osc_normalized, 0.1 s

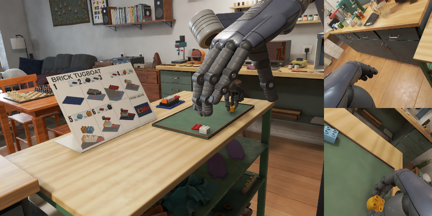R 130 -432 36, 0 0 -100, -87 -50 0, 25, tips 15 25 125, 24 64 125, 7 67 126, -10 41 65, -21 39 59. L 536 285 295, 0 0 -100, -100 0 0, 96, tips 15 12 123, 21 -106 124, 4 -106 125, -13 -107 122, -28 -104 102. Base. Camera 731 606 396, -23 -93 -29, -96 26 -6

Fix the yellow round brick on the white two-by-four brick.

[0.001, -0.003, 0.075, 0.000, 0.000, 0.000, 0.80, 0.001, -0.018, 0.010, 0.000, 0.000, 0.000, 0.005, 0.009, 0.005, 0.000, 0.000, 0.000, 0.000, 0.000, 0.000, 0.000, 0.000, 0.000, 0.000, 0.000, 0.000, -1.00, 0.000, 0.000, 0.000, 0.000, 0.000, 0.000, 0.000, 0.000, 0.000, 0.000, 0.000, 0.000, 0.000, 0.000, 0.000, 0.000, 0.000, 0.000]
